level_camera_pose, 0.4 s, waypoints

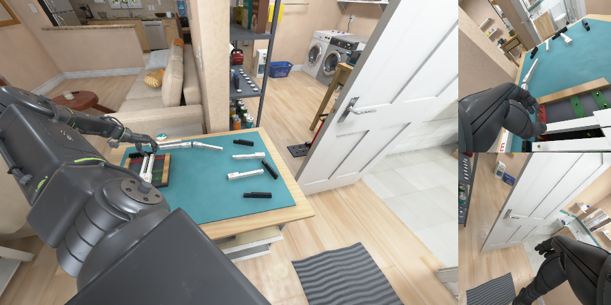R 473 20 120, 0 100 0, 67 0 74, 81, tips 13 -10 103, 18 89 104, 3 90 105, -11 90 102, -24 88 86. L -372 519 498, 7 99 -9, -83 1 -56, 25, tips 13 -21 105, 18 -58 106, 3 -58 105, -10 -58 102, -23 -60 92. Base. Head 42 46. Camera 1433, 0 72 69, 100 0 0
R618505280500600500567500574081t500500500i500500500m500500500r500500500l500500500 L407630374507599491417501444025t500500500i500500500m500500500r500500500l500500500 B500500500 E500500

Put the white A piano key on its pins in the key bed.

R618505280500600500567500575081 L417629393505600499475501403024l499500500
